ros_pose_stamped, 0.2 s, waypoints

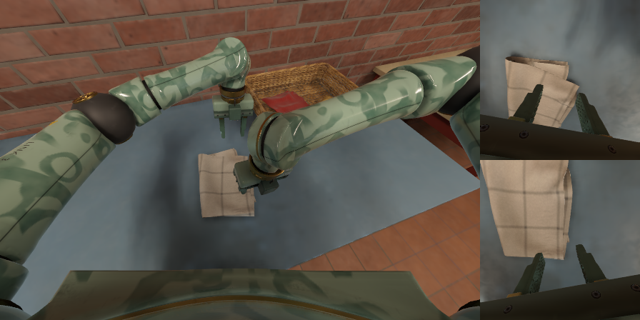R 342 -36 109, 10 10 -99, 32 -94 -6, 50. L 533 25 109, -15 3 -99, 18 -98 -6, 53. Base. Head 0 56. Camera 164 0 496, 56 0 -83, 0 -100 0
right_pose: {position: {x: 0.3423, y: -0.0362, z: 0.1087}, orientation: {x: -0.984, y: -0.161, z: -0.057, w: 0.040}}
right_gripper: {position: 0.0499}
left_pose: {position: {x: 0.5325, y: 0.0245, z: 0.1087}, orientation: {x: -0.993, y: -0.090, z: 0.075, w: 0.023}}
left_gripper: {position: 0.0526}
base: {forward: 0.0000, left: 0.0000, turn_left: 0.000}
head: {pan: 0.001, tilt: 0.978}

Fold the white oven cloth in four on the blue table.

right_pose: {position: {x: 0.3372, y: -0.0342, z: 0.1041}, orientation: {x: -0.969, y: -0.240, z: -0.051, w: 0.036}}
left_pose: {position: {x: 0.5288, y: 0.0188, z: 0.1041}, orientation: {x: -0.997, y: -0.025, z: 0.064, w: 0.021}}
